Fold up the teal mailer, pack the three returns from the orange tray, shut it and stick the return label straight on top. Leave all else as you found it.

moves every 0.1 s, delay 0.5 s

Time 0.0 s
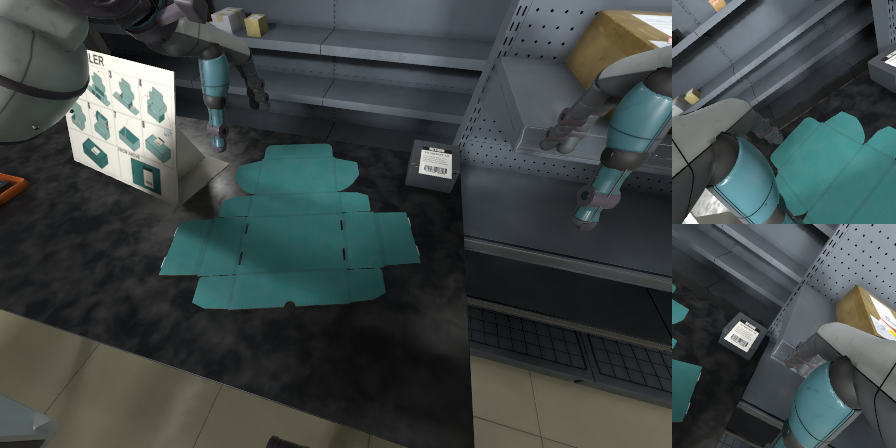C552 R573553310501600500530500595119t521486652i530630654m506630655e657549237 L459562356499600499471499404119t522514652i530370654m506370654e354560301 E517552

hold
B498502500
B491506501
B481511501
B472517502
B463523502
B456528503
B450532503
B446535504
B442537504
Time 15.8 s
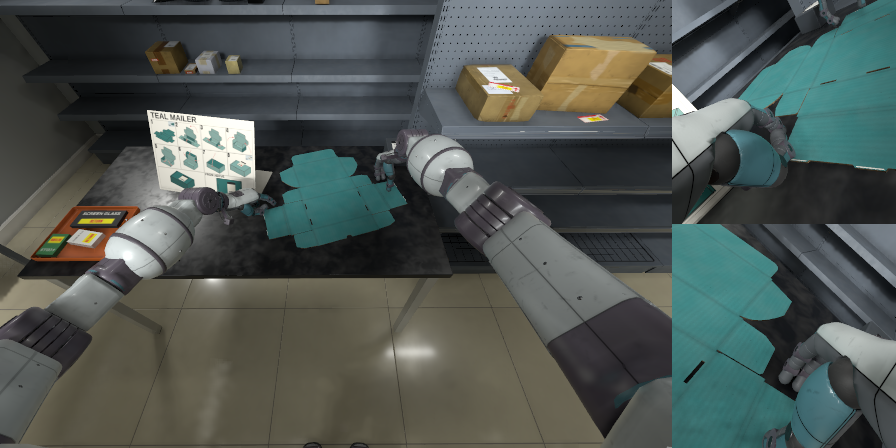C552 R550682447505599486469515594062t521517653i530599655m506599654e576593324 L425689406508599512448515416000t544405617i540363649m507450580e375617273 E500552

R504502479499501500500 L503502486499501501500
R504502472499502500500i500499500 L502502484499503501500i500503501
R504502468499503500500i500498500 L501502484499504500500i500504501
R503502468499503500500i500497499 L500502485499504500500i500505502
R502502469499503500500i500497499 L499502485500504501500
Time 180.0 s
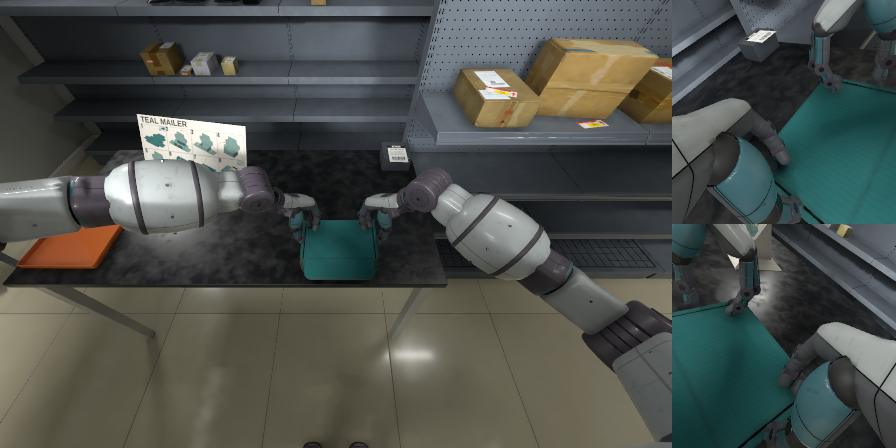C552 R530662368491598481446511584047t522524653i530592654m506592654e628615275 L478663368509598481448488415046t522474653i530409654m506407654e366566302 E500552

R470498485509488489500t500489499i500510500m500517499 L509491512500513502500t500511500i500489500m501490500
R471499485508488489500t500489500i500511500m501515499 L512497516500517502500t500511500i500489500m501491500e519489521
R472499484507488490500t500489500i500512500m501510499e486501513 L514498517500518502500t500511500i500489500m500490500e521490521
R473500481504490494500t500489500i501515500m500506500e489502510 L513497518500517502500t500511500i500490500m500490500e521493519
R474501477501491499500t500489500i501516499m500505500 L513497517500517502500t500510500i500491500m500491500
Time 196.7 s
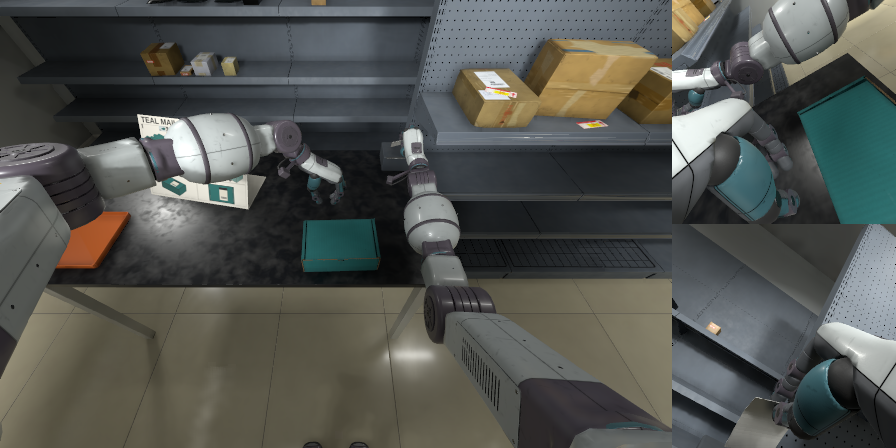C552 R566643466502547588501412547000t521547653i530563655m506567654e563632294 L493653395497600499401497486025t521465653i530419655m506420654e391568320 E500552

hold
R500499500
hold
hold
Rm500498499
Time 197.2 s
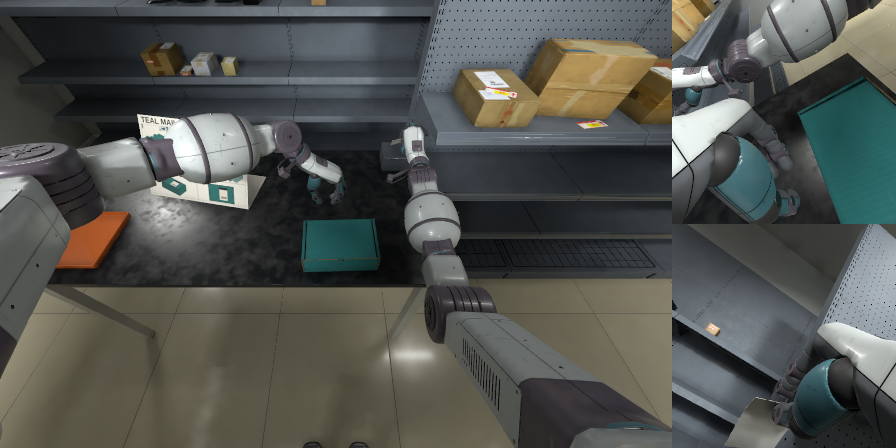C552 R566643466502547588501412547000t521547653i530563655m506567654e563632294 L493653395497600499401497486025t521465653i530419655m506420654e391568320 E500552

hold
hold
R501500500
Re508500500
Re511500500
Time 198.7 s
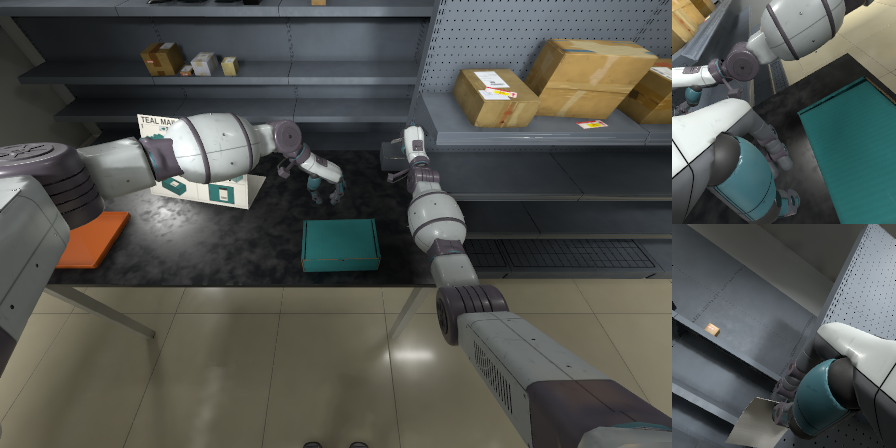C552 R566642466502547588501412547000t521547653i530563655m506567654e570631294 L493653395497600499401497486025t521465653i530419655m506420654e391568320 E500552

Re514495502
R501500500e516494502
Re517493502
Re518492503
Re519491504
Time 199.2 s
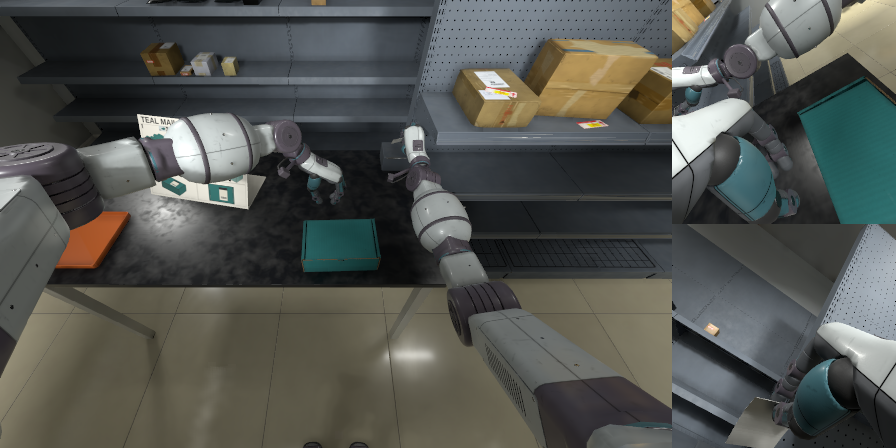C552 R566642466501547588500412547000t521547653i530563655m506567654e576629294 L493653395497600499401497486025t521465653i530419655m506420654e391568320 E500552

R498500494499501501500t502505499m501497499e516497497
R489502474499501502500
R482502455500501503500
R478502445501501503500t501506498i499496498
R480498445501502503500t501507498i499495498e477540445
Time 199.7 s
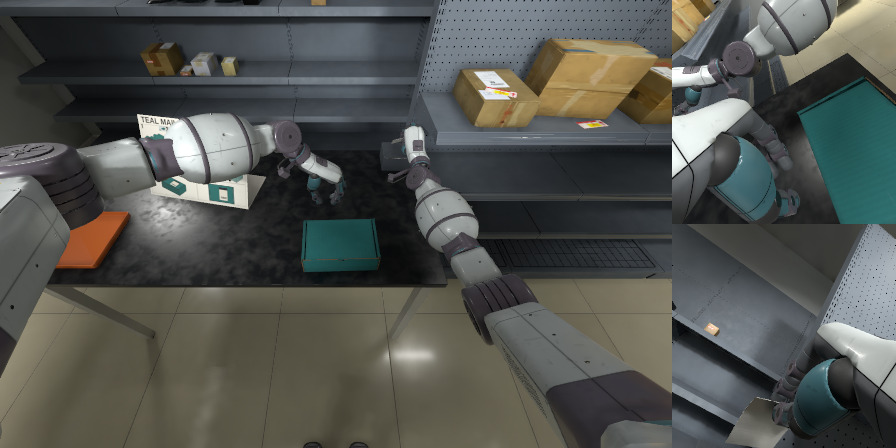C552 R566642466501546589500411546000t521547653i530563655m506567654e585626296 L493653395497600499401497486025t521465653i530419655m506420654e391568320 E500552

R480500445501503503500t501508498m500497498e499527449
R481502446501502503500e510520452
R480502446501502504500e505518452
R479501445501502504500i500494498
R477500445501502503500
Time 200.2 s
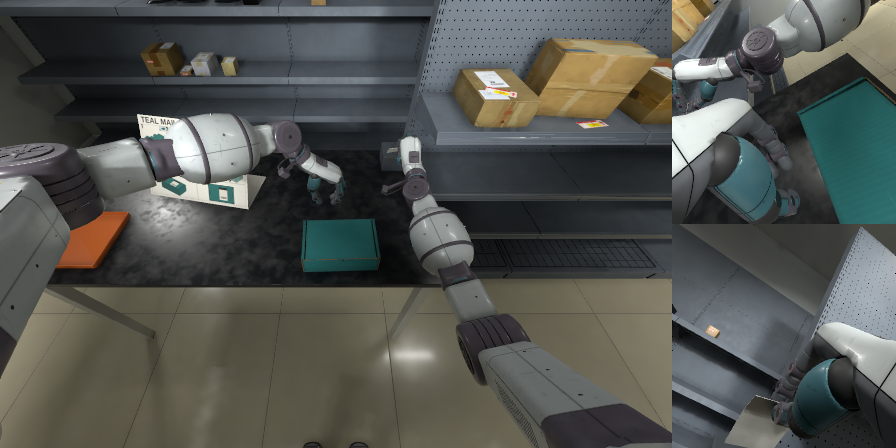C552 R559643449501547588505412547000t522548653i530563655m506566654e580639280 L493653395497600499401497486025t521465653i530419655m506420654e391568320 E500552

R476500447501501503500
R473501449501501503500e493511458
R470501451501502503500e501507464
R467501453501502502500e498506467
R465500454501502502500e495505469
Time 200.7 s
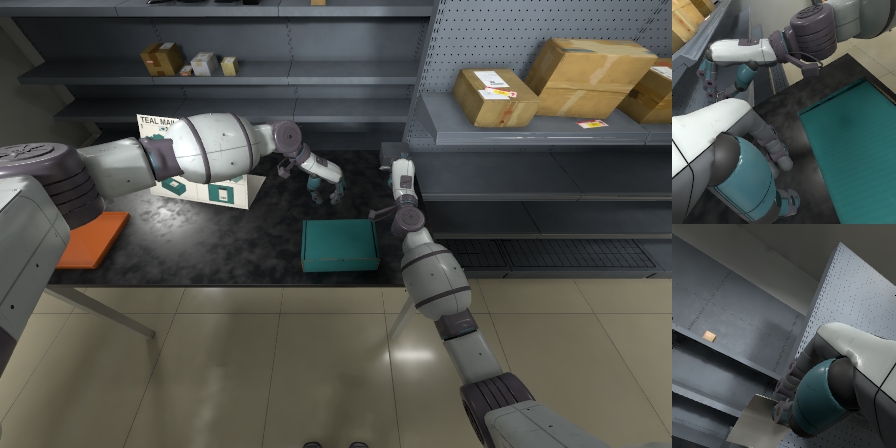C552 R547643418501546589512412546000t522548653i530563655m506566653e579652249 L493653395497600499401497486025t521465653i530419655m506420654e391568320 E500552

R464500454501502503500e499503473
R464500454501501503500e497502473
R465501454501501503500e494502472
R465501454e499501477
R464501454500502502500e496501478
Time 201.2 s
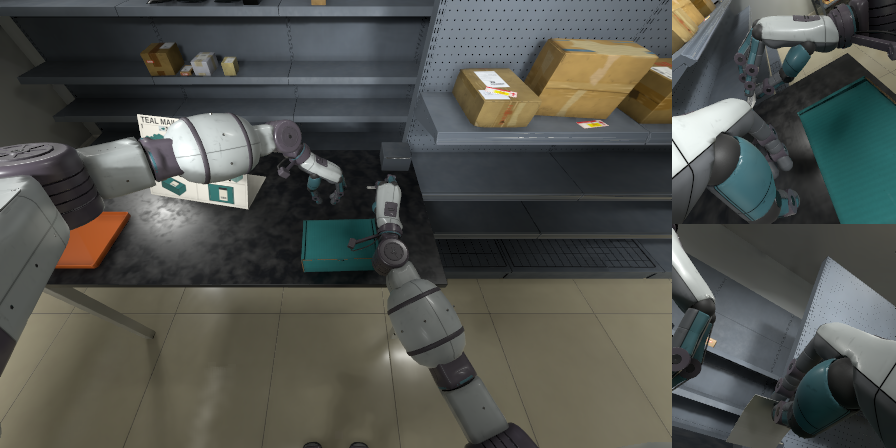C552 R532643392502545589518412544000t522548653i530563655m506566653e577656230 L493653394497600499401497486025t521465653i530419655m506420654e390568320 E500552

R469503460500502503500e490501478
R481510476501501502500
R493518491
R500521495t501506498
R501519492t501504499i499496498m500499499
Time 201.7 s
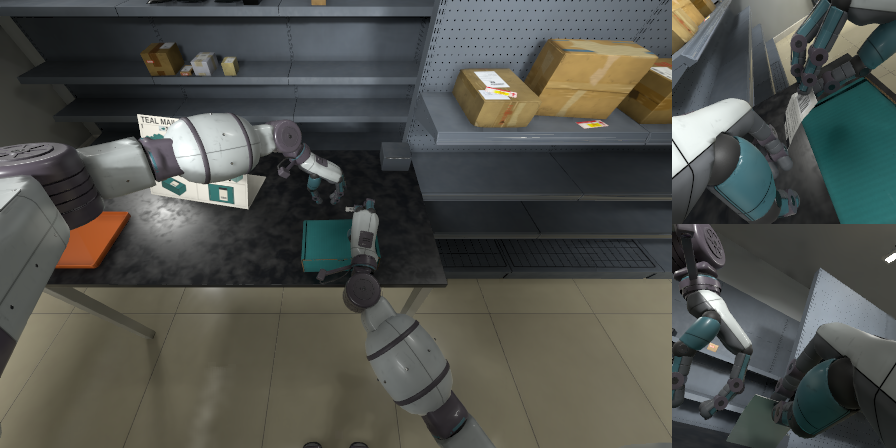C552 R514643368502545589523413543000t522548653i530563655m506566653e576657217 L493653394497600499401497486025t521465653i530419655m506420654e391568320 E500552

R501518489
R501518488
R501519489
R501517491e497500489
R500510495
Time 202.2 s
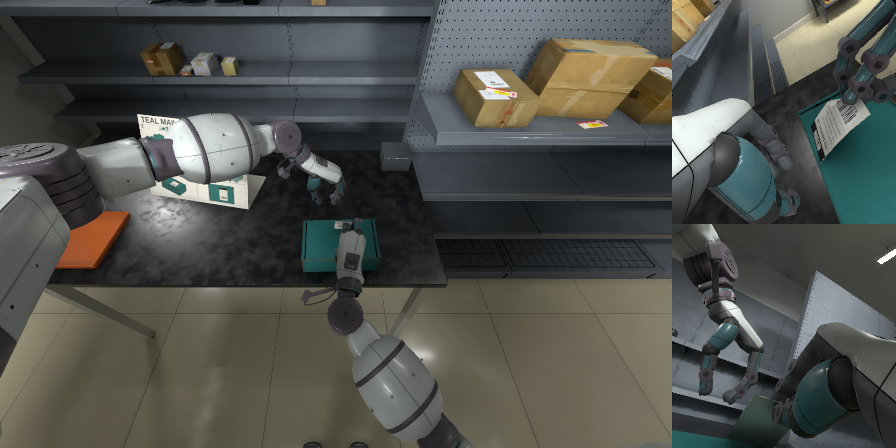C552 R509651360502544590525413543000t522548653i530563655m506566653e575657211 L493654394497600499401497486025t521465653i530419655m506420654e391568320 E500552

hold
hold
hold
R501497500500497500500
R502494499500494500500
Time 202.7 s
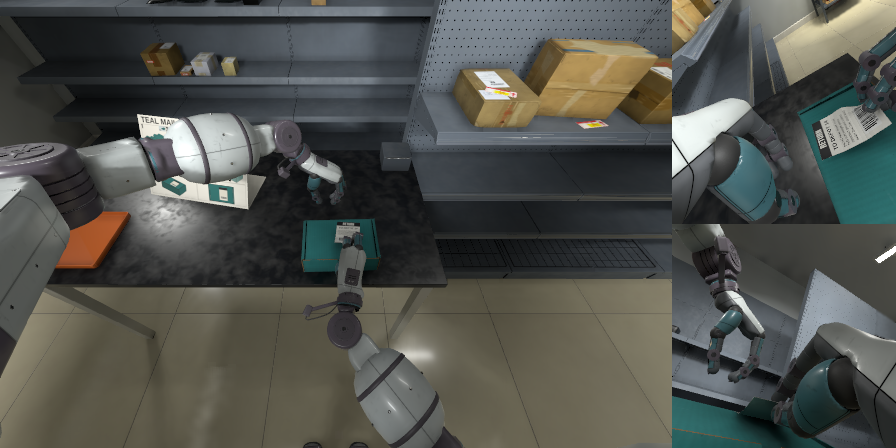C552 R509659355502544590525413543000t522547653i530563654m506566653e576656207 L493653394497600499401497486025t521465653i530419655m506420654e391568320 E500552

R503498499500493500500
R502504499500493500500
R501505500
R501502500500498500500
hold
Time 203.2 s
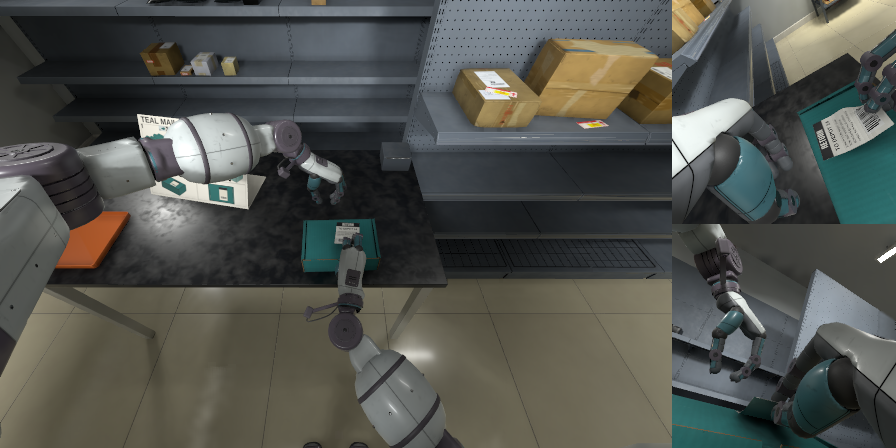C552 R509658355499544590524413543000t522547653i530563654m506566653e576656207 L493653394497600499401497486025t521465653i530419655m506420654e391568320 E500552

hold
L511503491500506500500
L522506482500513500500
L529508477500516500500
L528507478500516500500e517506507
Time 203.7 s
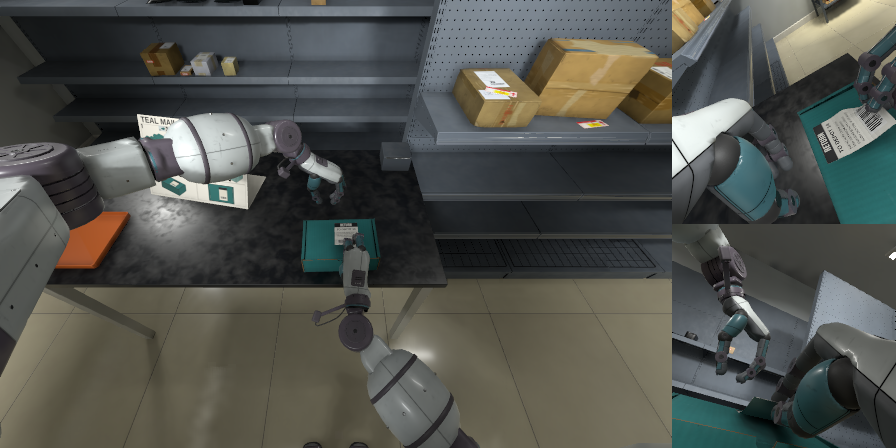C552 R510659355492544589520413545000t522547653i530563654m506566653e584655207 L493653394497600499401497486025t521465653i530419655m506420654e391568320 E500552

Rt499505498i500497499 L526509477500515500500e517506507
L523510478500514500500e516507505
L514513480500509500500e509509501
L506515484e502508498
R500501500 L500516490e499508497
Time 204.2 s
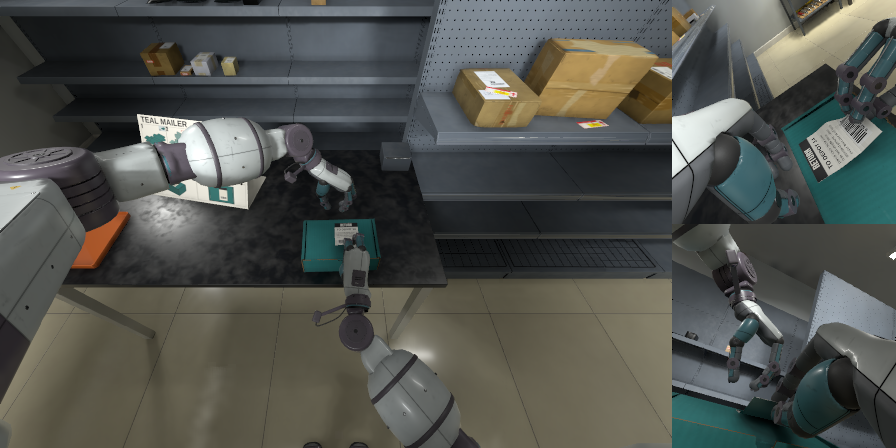C552 R510659355492544589520413545000t522547653i530563654m506566653e584655207 L503656386497600500400497506025t521465653i530420655m506420654e396571322 E500552

R499501501 L500513496e501507498
L500511501e502506499
R500501501 L500510501e503505500
L499509501
Li500498501
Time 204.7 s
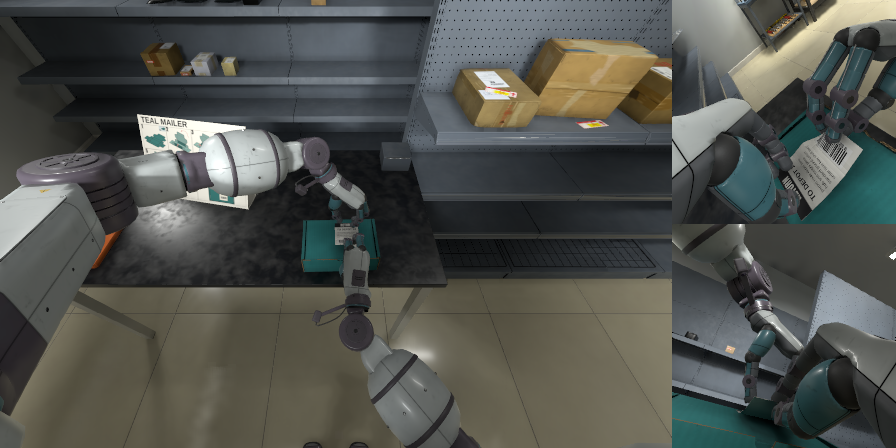C552 R510659355492544589520413545000t522547653i530563654m506566653e584655207 L509662378497600501402497520025t521465653i530419655m506420654e400574323 E500552

hold
hold
Li500497501m500498501
Lt500499500
R500500502
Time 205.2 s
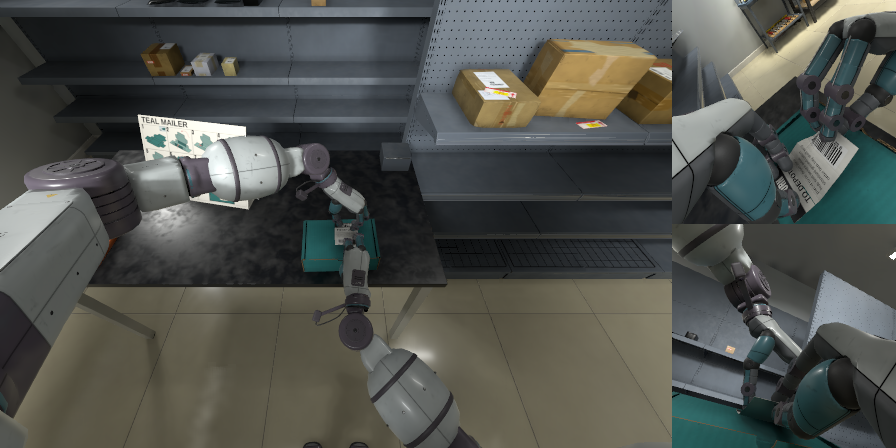C552 R510659355492544589520413545000t521547653i530563654m506566653e584655208 L510665378498600501402498520024t521465653i530421654m506420654e401576323 E500552

Li500496501
hold
Lt500499501i500496502
hold
Lm499498501
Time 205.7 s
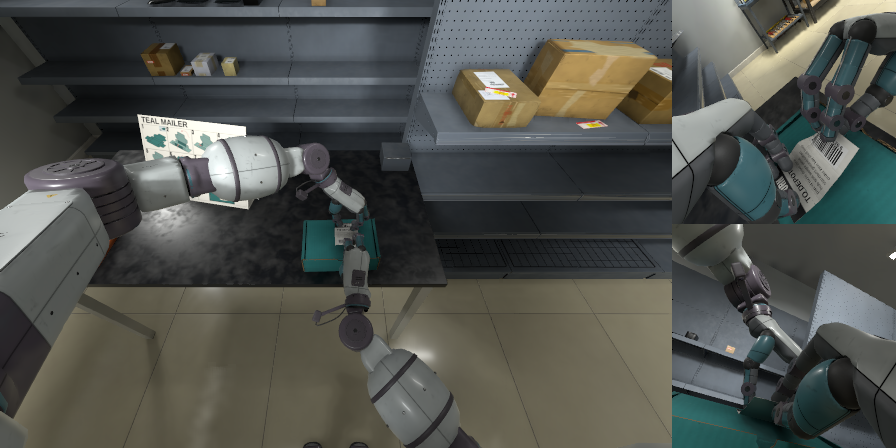C552 R510659355492544589520413545000t521547653i530563654m506566653e584655208 L510665378498600501402498519024t521465653i530421654m506420654e401576323 E500552

R500501502t500503500i500498500m500499500 Li500495501m499498501
Rt499500500i500499500m500499500
Rt500499500i500500499m500501500 Lt500500499
Ri500502500 Lt500501499i500495501
Rt500499500i500502500m500502500 Li500494501m500499501
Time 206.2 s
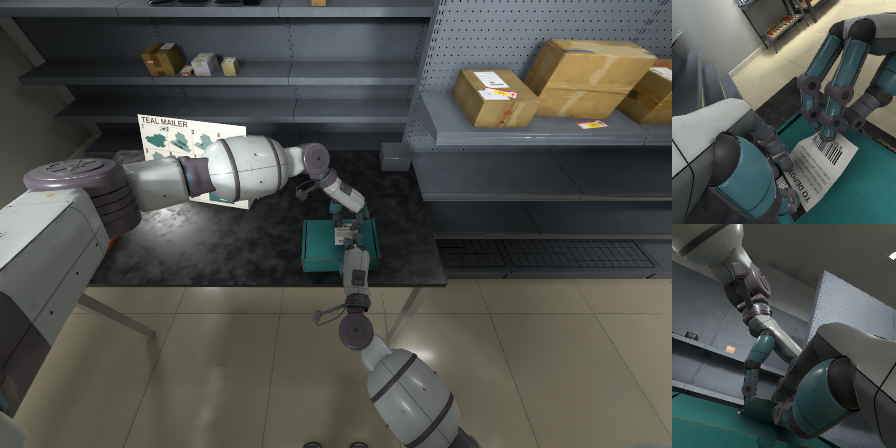C552 R510659355492544589520413545000t521547653i530563654m506566653e584655208 L510664378498600501402498519023t521464654i530421655m506419654e401576323 E500552

Rt500498500i500502500m500502500
Rt500494500i500505500m500505500
Rt501492500i500510500m500506501
Rt501492500i500509500m500505501
Rt501494500m500503501 Li500493501
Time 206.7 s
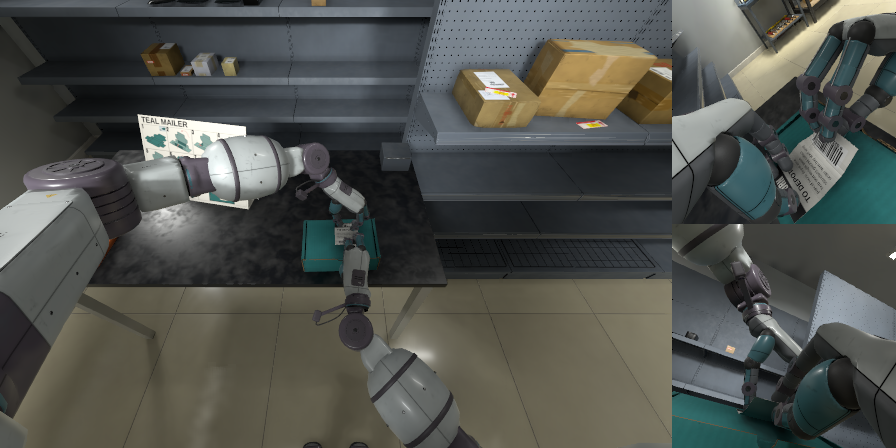C552 R510659355492544589520413545000t521546653i530564655m506567653e584655208 L510664378498600501402498520024t521464653i530421654m505419654e401576323 E500552

Lm501499501
Rt502498500 Li500493502
Rm500501500
Rt502500500 Lt500497499i500499500m500501500
Rt503500501 Lt500500501i500498500m499500500
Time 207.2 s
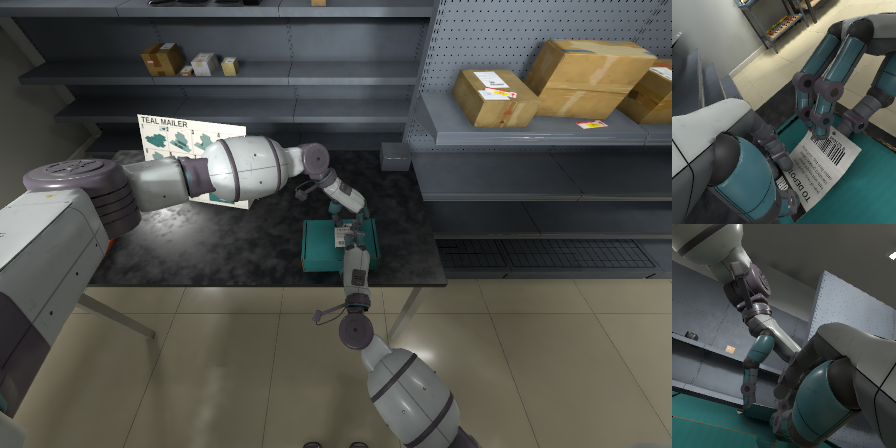C552 R510659356492544589520413545016t520538653i530574654m506574654e584655208 L510664378498600501402498520024t521465653i530421654m505419654e401577323 E500552

Rt503501501 Lt500501501i500498501
hold
Lm500499501
R499501501496500500500t501501500
R499500502490500500500t501501500 Lt500503500
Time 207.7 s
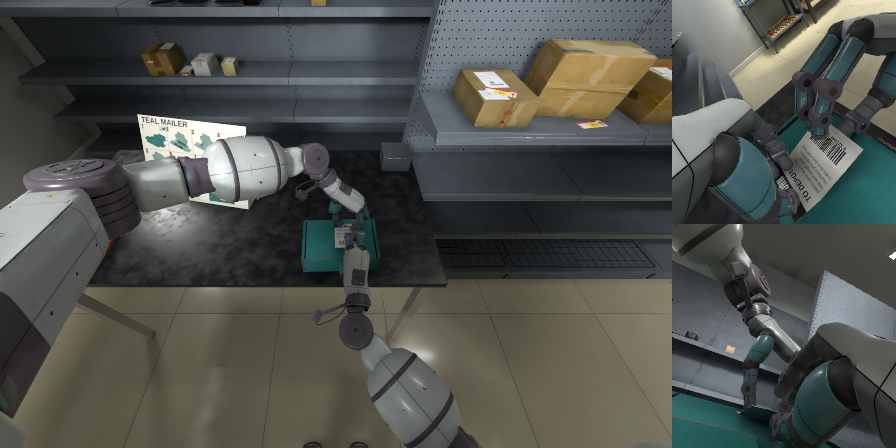C552 R510659356492544589520413545018t521536653i530575654m506576654e584655208 L510665378498600501402498520023t522463653i530420654m506420654e401577323 E500552

R499499502485500500500 Li499497501
R499499501483500500500
R499499501483500500500 Lm501498501
R500499501483500499500t500501500
R500499501484500499500
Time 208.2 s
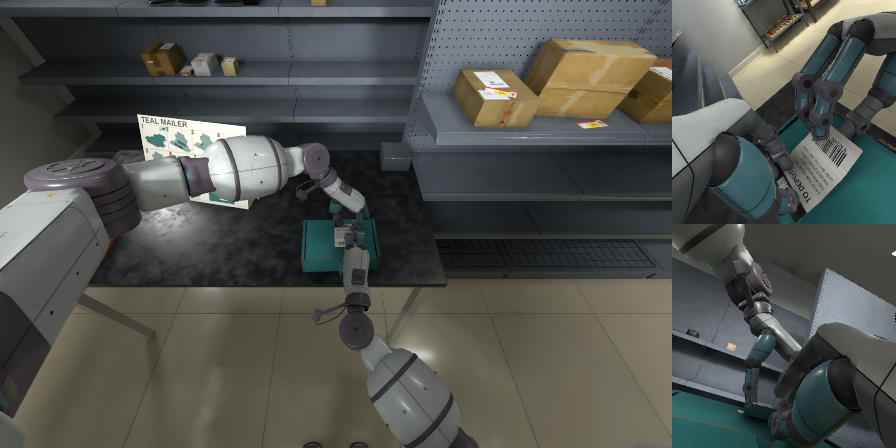C552 R510660356492550586520416550017t522538653i530575654m506576654e581655207 L510664378498600501402498520023t521463653i530420654m506420654e401576323 E500552

R500500499487500500500t499502500 Li500497501
R499501497492500500500
R500500496
R500500495 Lt500500501m499498501
R501501495
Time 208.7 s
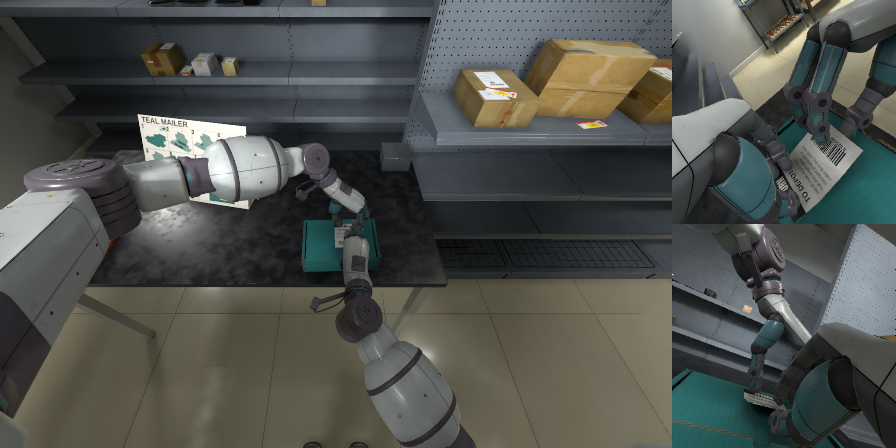C552 R510660355493570571520431570016t523539653i530575654m506576654e578656207 L510664378498600501402498520025t521466653i530420655m506420654e401577323 E500552

R500501495 Lt500499500
R500500496
hold
hold
hold
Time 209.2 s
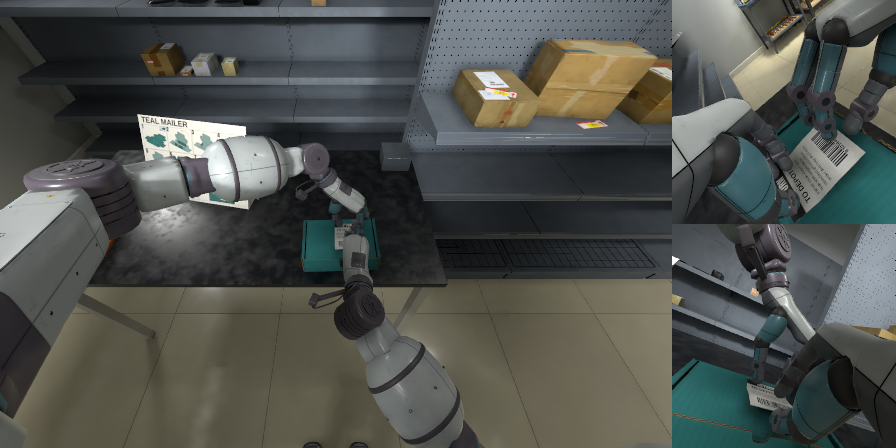C552 R510660352493577564520438576015t522540653i530575654m506576654e579656209 L510664378498600501402498520025t521465654i530420655m506419655e401576323 E500552

Lm500498500
Li500497500
R501502501
hold
Lm500500501
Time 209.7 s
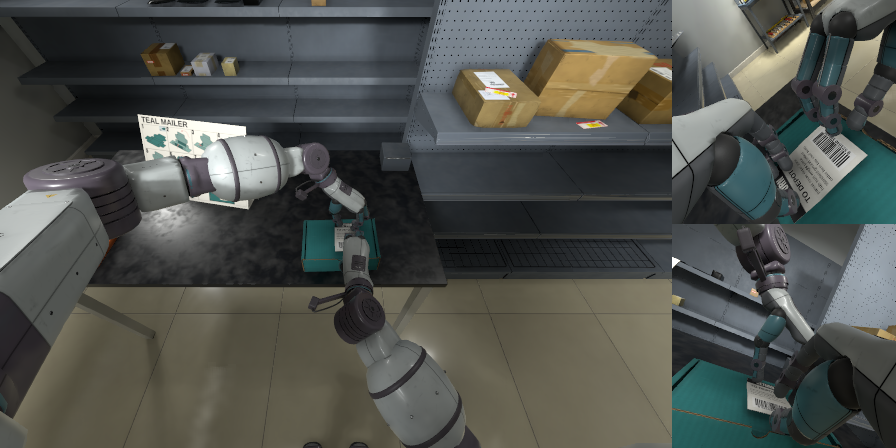C552 R510659351493577564520438576015t522540653i530575654m506576654e580656208 L510664378498600501402498520025t521465653i530420655m506419655e401576323 E500552

R500501501
L499508500
hold
Lm500500501
R500501499t500502500i500499500m500499500 Li501497502
R500500489t500505500i500495500m500496500e501498487
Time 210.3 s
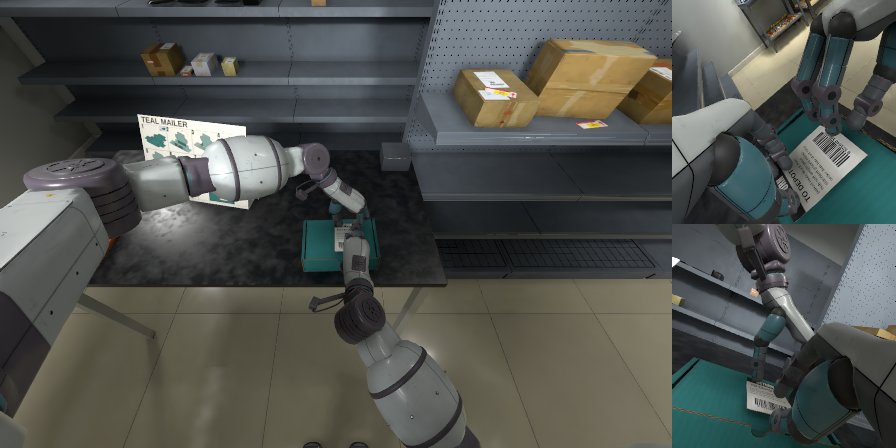C552 R510660351493577564520438576015t522540653i530575654m506576654e580656208 L510665378498600501402498520025t521465653i530419654m506418654e401576323 E500552

R501501479502499499500e503496476 Lt500499499
R501503478508498496500t500502499i500499499m500499500
R502507483514497493500t500506499i500497499m500499500 Lt499500500
R501509488516496491500t499500500i500501500m500501500 Lt500501500
R501511489517495491500t500502500i500498500m500499500 Li500496500
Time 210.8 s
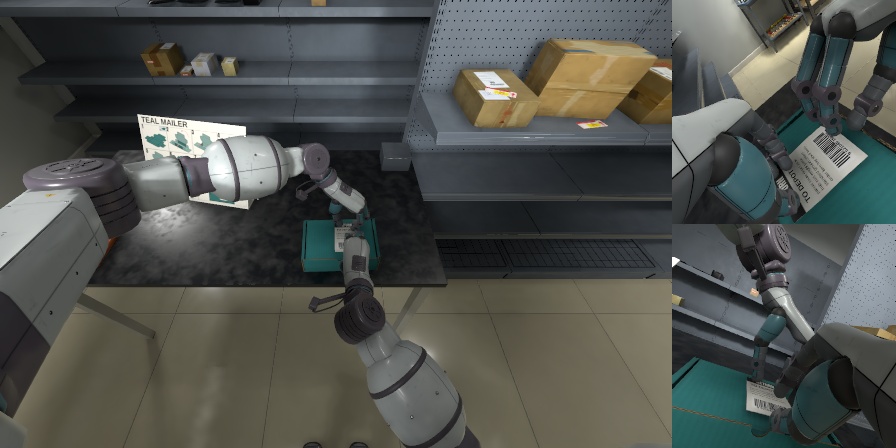C552 R510660350493577564520438576013t522542653i530575655m506575654e580656206 L510664378498600501402498520025t521465653i530420655m506419655e401576323 E500552

R501511489517495491500t500505498i500496499m500498499
R501513489515495492500t501507498i500495499m500497499
R500519496510497495500t499497501i500502501m500499501 L499508498i499496501
R500524503m500500501 L499508495
R500522508 L499509490
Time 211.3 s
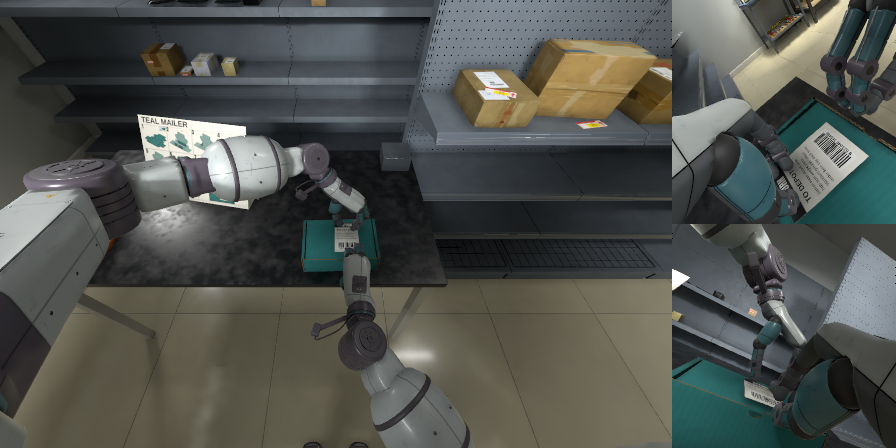C552 R510661342497566575511426566003t522547653i530570654m506572654e582653194 L510664378498600501402498519024t521464653i530420655m506419655e401577323 E500552

R500514509 L498509485
R500506507t500499500 L499509482t500500501
L499509481i501495502
R500501500 L500509481i502495502
L500509481
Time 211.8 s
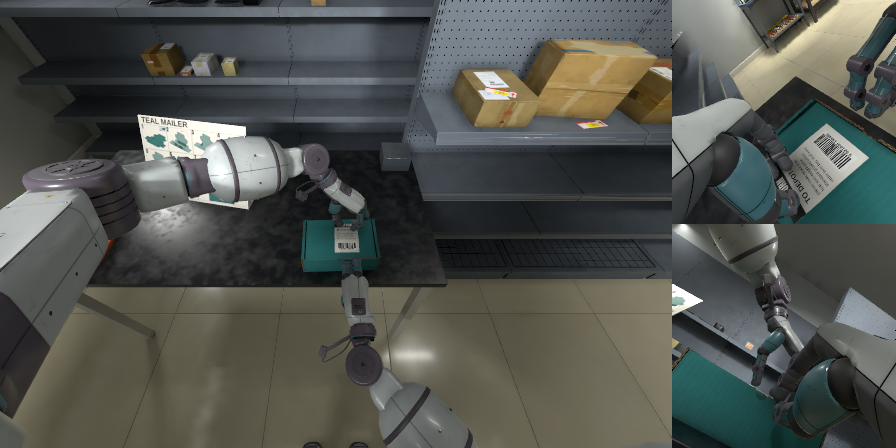C552 R510670339498549587499413549003t521547653i530570654m506571655e590651195 L510665377498600501402498519024t521465653i529420654m506420654e400576322 E500552

L499510481e495499498
L499510482i501495501
L499510482m501498500
L499510481t502499499
L499510481
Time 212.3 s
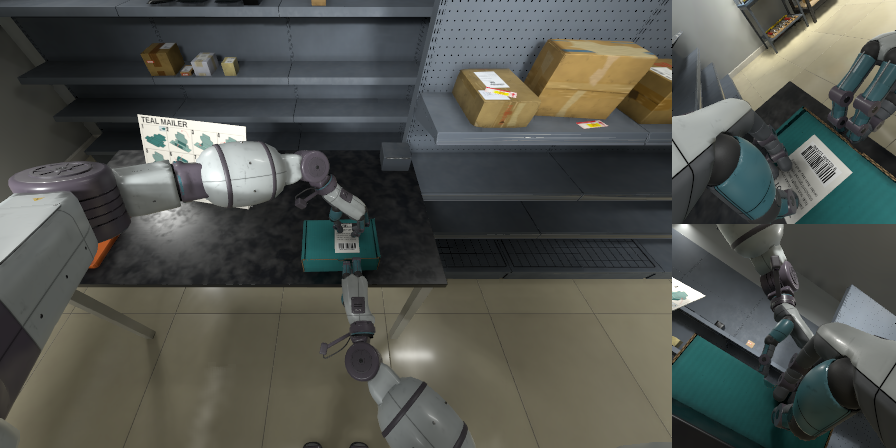C552 R510672341498550587499413550005t521545653i530571655m506571655e589652197 L510665370498600501402498519024t520465654i529420655m506420655e396576320 E500552

L499510482i501494502
L499509488
L499509493t500501501m499499501
Lt499501501
hold
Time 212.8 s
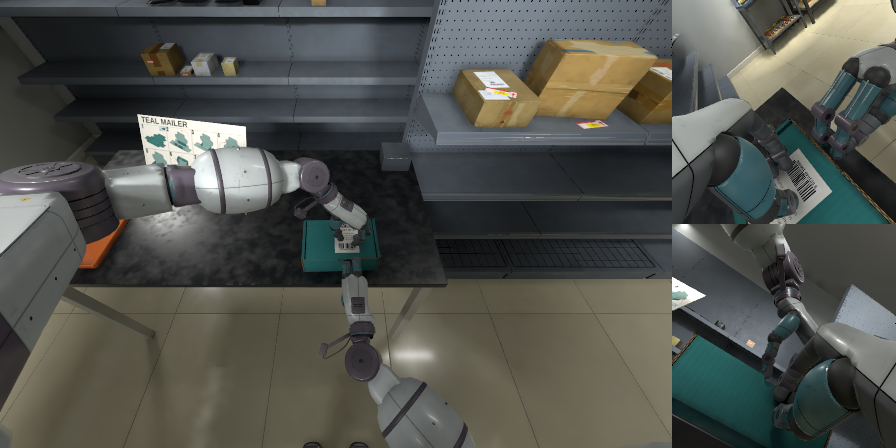C552 R510672341498550587499413550005t521545653i530571655m506571655e589652197 L510665361498600501402498519024t521464653i530420654m507419654e392575319 E500552

R501499499t500498500i500502500m500502500 L499507498i501493501
R507488491499500500500t500495500i500505500m500505500 L499498498
R515477483497499500500t500492500i500508500m500508500 L497487498500499501500t500501500i500493501m500498500e495488502
R529470487496500500500t501490500i500510500m500510500e522486477 L487480496500493500500t500505500i500492501m500495500
R540471496495500500500t501489500i500511500m500511500e528484484 L476480493501487499500t500508500i499496499m500493500
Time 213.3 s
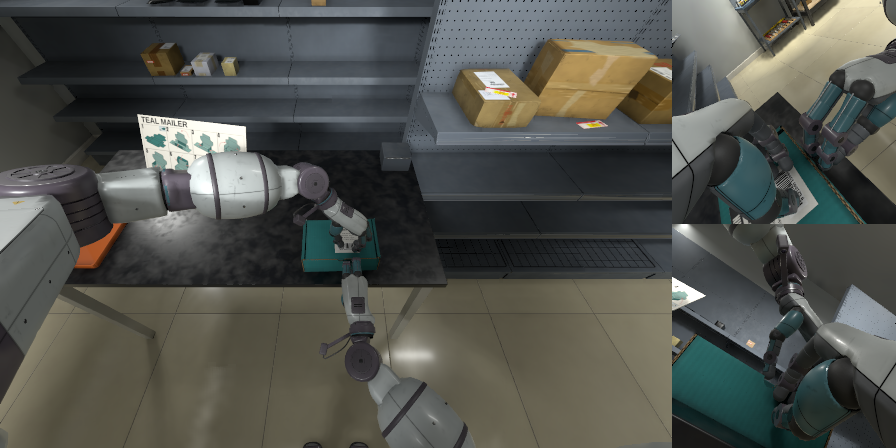C552 R510672341498550587499413550005t521545653i530571655m506571655e589652197 L510665358499600501402498519025t522465653i530420655m506419655e391576318 E500552

R546473503494500500500t500489500i500511500m500511500e532484491 L468485491500483499500t500510500i499496499m500491500
R547475504493500500500t500489500i500510500m500511500e537483495 L467487491500482498500t500511500i499494499m500491500
R547473504493500500500i500507500m500507500 L468487492500482498500t500511500i500491500m500490500
R547472504494501499500 L468486491500483498500
R547473504494501499500 L469486491500483498500
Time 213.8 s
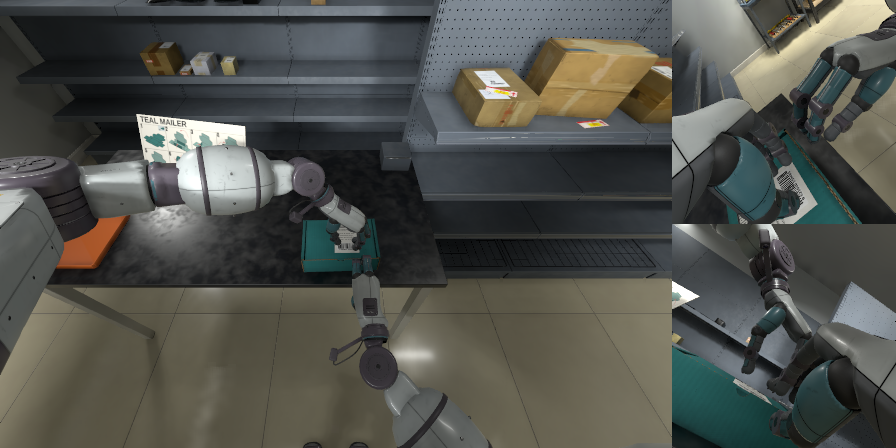C552 R521661336497554584499416554028t522534653i530583654m506583654e597647188 L505658356498600501401498510037t521469654i530410656m506414655e384570315 E500552

R544476503494500500500 L468486491500483498500
R528485502496500500500 L468487491500483498500
R510495501 L468486491501483499500
L468487490501482499500
L467486491500482498500
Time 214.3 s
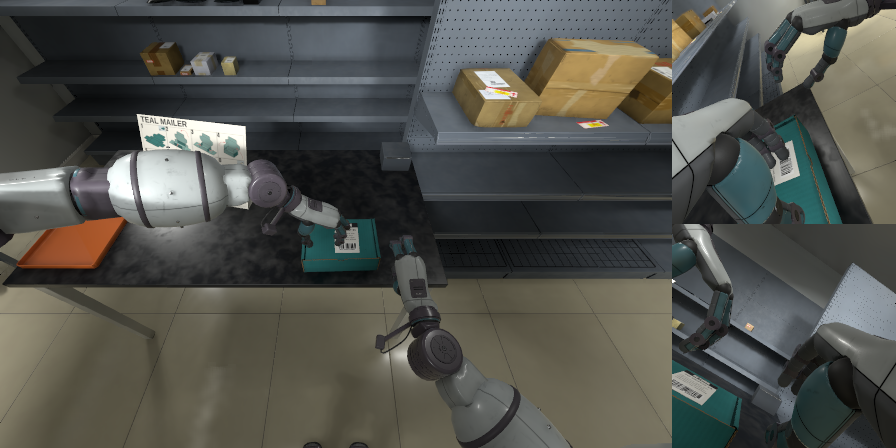C552 R546647338497564577498423564049t521523653i530593655m506593654e621635190 L489651351501600502402501478061t521483654i530401655m505401655e364563301 E500552

L468486491500483498500e476492465
L469486491500483498500e478491465
L469486491501483499500
L470488491500484499500
L481492495500489499500
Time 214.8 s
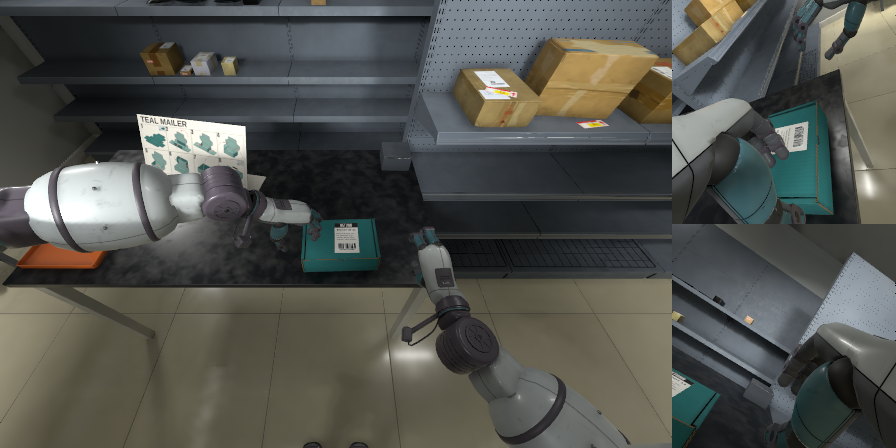C552 R553643338497567574498425567050t521523653i530593655m506593654e630628192 L474644347503600503413504452062t521483654i530401655m505401655e352561287 E500552

R500500500 L493498498
hold
hold
hold
hold
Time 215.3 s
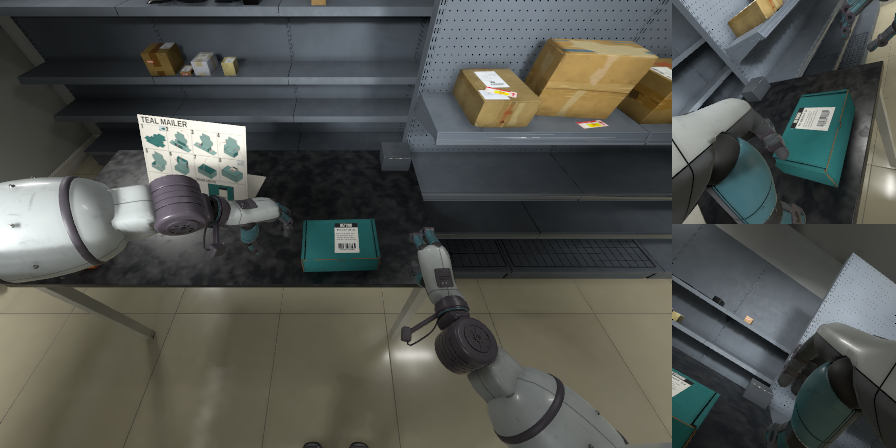C552 R553644338497566575498425566050t521523653i530593655m506593654e630628192 L458636343505600505432507427062t521483654i530401655m505401655e340558267 E500552

R500500498 L499500499
R500500498 L499500499
hold
hold
hold
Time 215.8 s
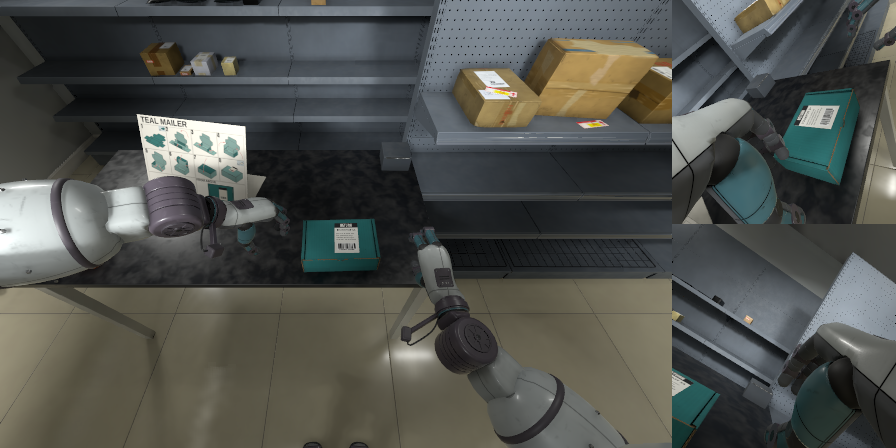C552 R553644338497567575498425567050t521523653i530593655m506593654e630628192 L458636343505600505432507427062t521483654i530401655m505401655e340558266 E500552

hold
hold
hold
hold
hold
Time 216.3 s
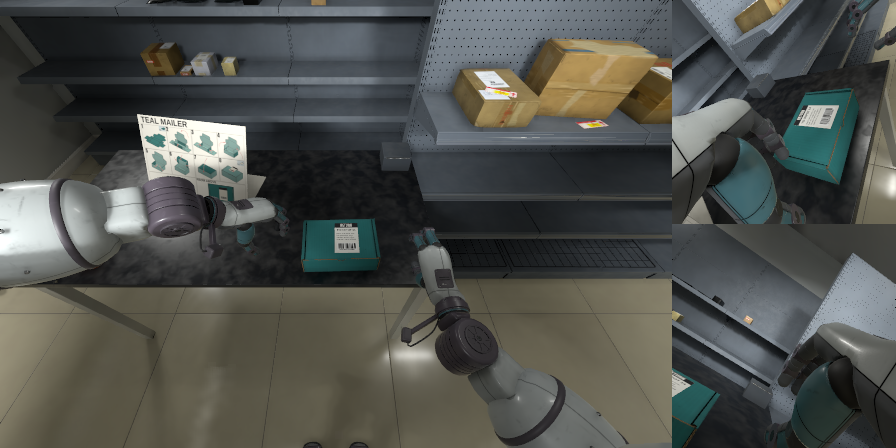C552 R553644338497567575498425567050t521523653i530593655m506593654e630628192 L457636343505600505432507427062t521483654i530401655m505401655e340557266 E500552

hold
hold
hold
hold
hold
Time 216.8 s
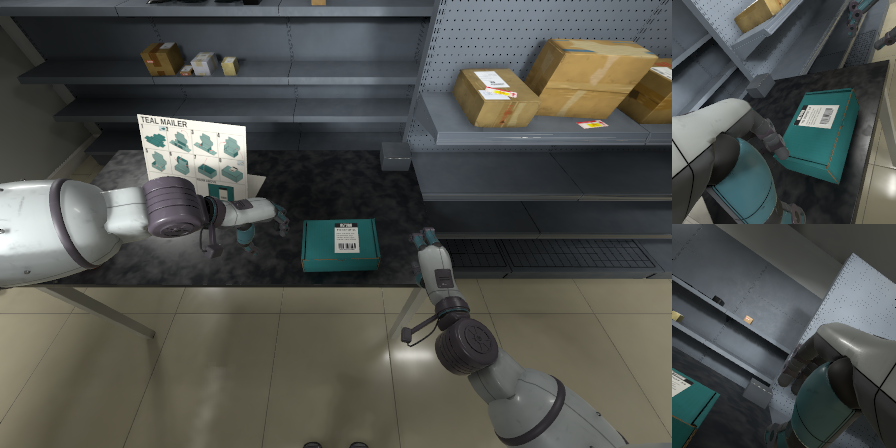C552 R553644338497567575498425567050t521523653i530593655m506593654e630628192 L457636343505600505432507427062t521483654i530401655m505401655e340557266 E500552

done
